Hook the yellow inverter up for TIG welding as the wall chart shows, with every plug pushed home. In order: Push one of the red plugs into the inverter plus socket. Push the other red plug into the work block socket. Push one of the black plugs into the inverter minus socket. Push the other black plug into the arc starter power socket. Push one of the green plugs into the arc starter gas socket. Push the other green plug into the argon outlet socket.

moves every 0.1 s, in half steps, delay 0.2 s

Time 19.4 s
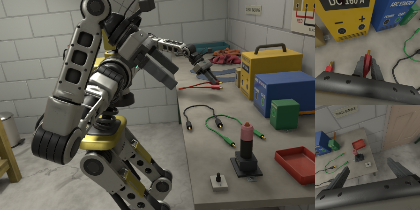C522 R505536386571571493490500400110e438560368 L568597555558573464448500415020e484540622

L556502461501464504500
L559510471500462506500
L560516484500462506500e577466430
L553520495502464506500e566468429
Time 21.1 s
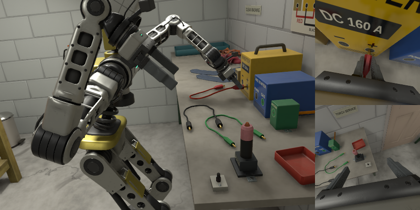C522 R505536386571571493490500400110e438560368 L594602547562579500499500400020e518524594

L544498502
L545498501
L545500501
hold
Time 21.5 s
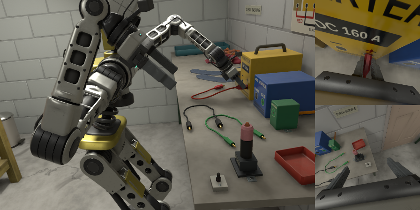C522 R505536386571570493490500400110e438560368 L598602547560580500499500400020e520524591

L545498504
hold
L542498504
L527498504
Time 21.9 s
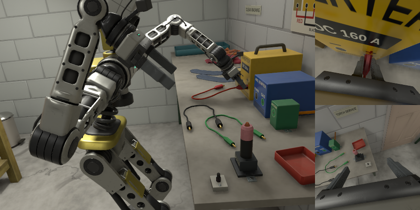C522 R504536386571570493490500400110e438560369 L598602547559581500499500400020e521524591

L510498502
L501498502
L498498501
R500500500 L497498503
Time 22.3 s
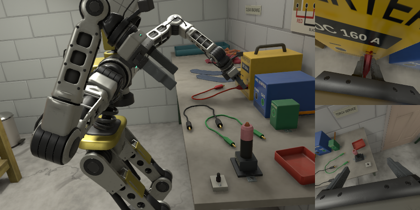C522 R506536386570571493490500400110e438560368 L598602547561580499499500400020e520524592

hold
hold
hold
L497496503502498499523
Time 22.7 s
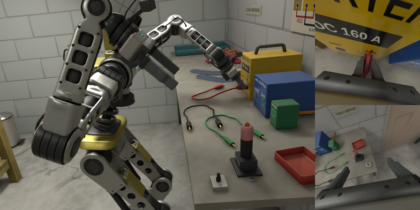C522 R506536386570571493490500400110e438560368 L598602547562579499498500400020e520524593

L500496503
L498498501
L496500498
L489490499
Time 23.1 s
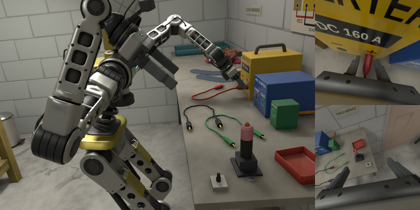C522 R505536386571571493490500400110e438560368 L597602547562578500499500400043e520524593

L482476507
L466466534498494501500
L449466564498486501500
L449482588498478504500
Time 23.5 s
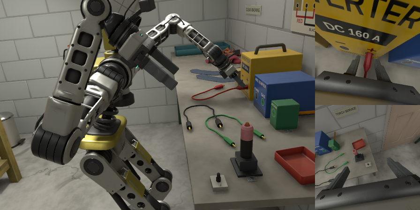C522 R506536386570571493490500400110e438560368 L593597550562579501501500400043e515521597

L455502601500472506500
L460516607500470506500
L461522606498470507500
L465530601498468507500
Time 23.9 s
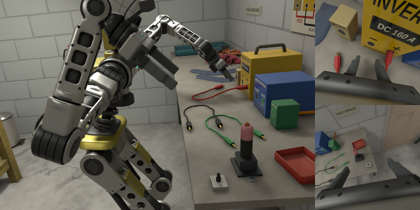C522 R506536386571571493490500400110e438560368 L583596571558580512520499402043e502524610

L470536588500468506500
L479536559501474504500
L487532532500480503500
L495520512500488503500
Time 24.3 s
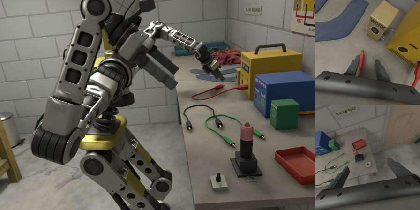C522 R505536386571571493490500400110e438560368 L576604590551583523541499409043e494530616

L500510503
hold
hold
hold
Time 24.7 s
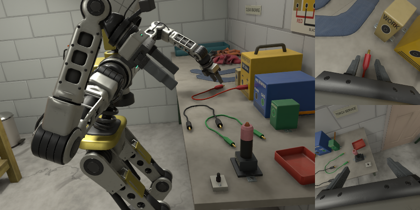C522 R506536386571571493490500400110e438560368 L576607591549584525546500411043e496531616

L503506500
L504514502
L505528503500502500500
L507538502500504500500
L507534502
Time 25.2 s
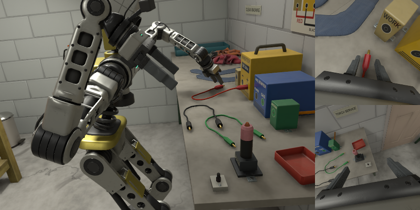C522 R506536386571571493490500400110e438560368 L577610592549584525546500411043e497531615

L506524500500502500500
L503512500
L501504502500502500500
hold
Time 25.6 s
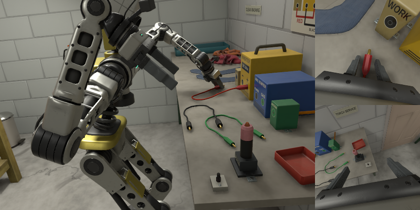C522 R506536386571571493490500400110e438560368 L578615592549584524544500410043e500532614

L500500500
hold
hold
L500500500500500500460
L500500500500500500460
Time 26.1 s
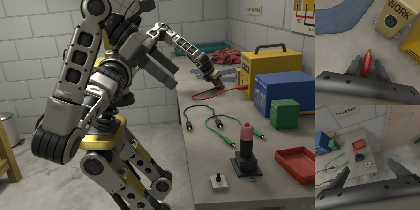C522 R506536386571571493490500400110e438560368 L578616592550584524543500410043e500532614

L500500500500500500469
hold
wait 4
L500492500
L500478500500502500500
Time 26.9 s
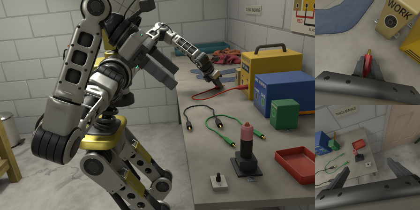C522 R506536386571571493490500400110e438560368 L578616592549584524543500410020e500532614

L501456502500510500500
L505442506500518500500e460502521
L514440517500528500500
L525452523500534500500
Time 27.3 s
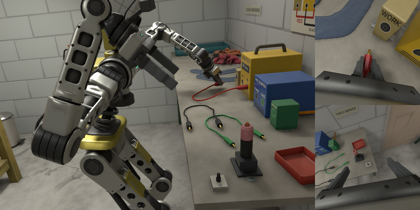C522 R506536386571571493490500400110e438560368 L578607592551584520537500407022e495532617

L543478516500538500500
L553504507501538502500
L547512500501532502500
L531510497502526499500
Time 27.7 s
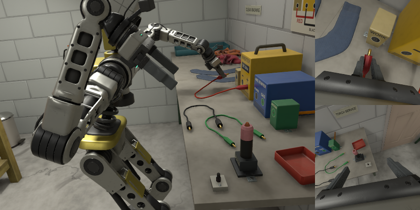C522 R505536386571571493490500400110e438560368 L587602596554584505510500401020e494532617

L514506498502516499500
L504502499
hold
hold
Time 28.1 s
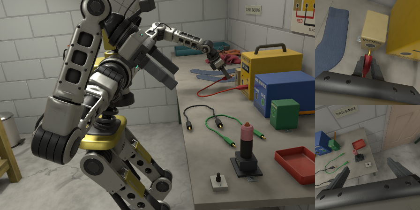C522 R506536386571571493490500400110e438560368 L591603595555584499498500400020e497532616

hold
L500500500499500508500
L501502502498500520500
L500502503499500530500
L497502500500500534500
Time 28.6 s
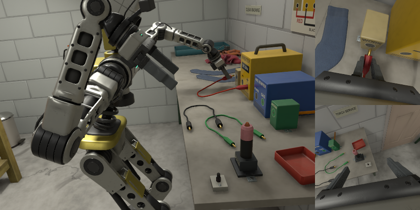C522 R505536386571571493490500400110e438560368 L591603595549587499498500400020e499531614

L499500498501500526500
L499500498502500514500
hold
L498500501500500503500
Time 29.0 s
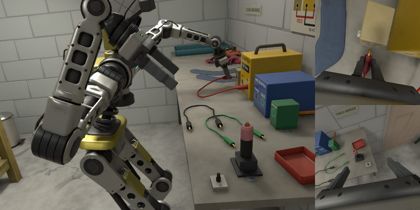C522 R506536386570571493490500400110e438560368 L591603595531595499498500400020e506529608

L500498500
hold
hold
hold
